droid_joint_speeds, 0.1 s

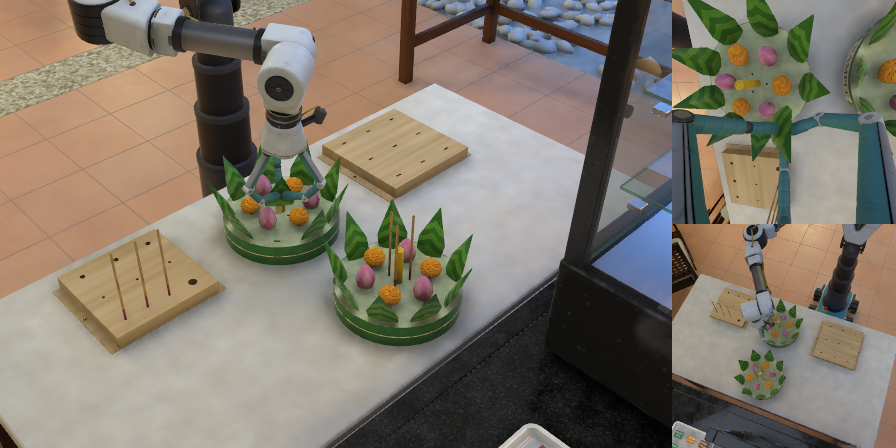R joints 77 41 -82 77 87 -93 66, 626 -295 131, -17 4 -99, 85 -50 -16, 10, tips 0 -13 167, 9 6 166, -9 5 166. Torso joints 458. Base. Camera 1621 -1030 1056, -59 52 -62, 66 75 -1

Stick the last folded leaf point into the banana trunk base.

[-0.18, -0.02, 0.04, -0.22, -0.01, 0.21, 0.09, 1.00, 0.000, 0.000, 0.000, 0.000, 0.000, 0.000, 0.000, 0.000, 0.000, 0.000, 0.000, 0.000, 0.00]
